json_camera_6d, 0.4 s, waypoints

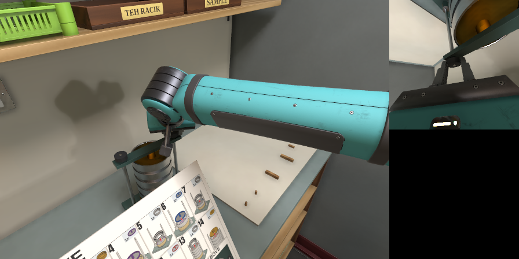R -61 6 631, -6 31 95, -99 11 -10, 30. Base. Camera 1407, -3 -83 -56
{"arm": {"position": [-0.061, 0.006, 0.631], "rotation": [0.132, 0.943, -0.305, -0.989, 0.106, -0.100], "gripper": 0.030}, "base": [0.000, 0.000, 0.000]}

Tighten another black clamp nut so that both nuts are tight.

{"arm": {"position": [-0.064, 0.006, 0.630], "rotation": [-0.432, 0.883, -0.184, -0.821, -0.300, 0.486], "gripper": 0.021}, "base": [0.000, 0.000, 0.000]}
